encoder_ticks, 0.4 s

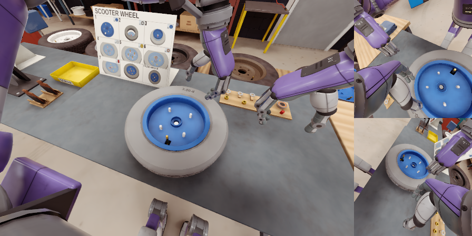R joints 110 50 -53 123 99 -102 -1, 394 -157 192, -10 -36 -93, 26 89 -37, 61, tips 15 8 125, 21 87 126, 4 82 124, -13 84 121. L joints 147 30 -103 101 121 -75 -41, 454 52 190, 10 36 -93, 27 89 37, 60, tips 15 -9 124, 21 -84 125, 4 -84 125, -12 -85 122. Torso joints 342. Base. Head 19 55. Camera 179 24 411, 55 19 -81, 33 -94 0
3300,2621,1445,3450,3175,888,2033,61,15,8,125,21,87,126,4,82,124,-13,84,121,3723,2393,875,3196,3425,1196,1585,60,15,-9,124,21,-84,125,4,-84,125,-12,-85,122,342,0,0,2048,2265,2668

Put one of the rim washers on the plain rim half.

3300,2621,1445,3450,3175,888,2033,72,15,-12,123,15,106,124,6,43,75,-10,40,67,3723,2393,875,3196,3425,1196,1585,60,15,-9,124,21,-85,125,4,-84,125,-12,-84,122,342,0,0,2048,2265,2668
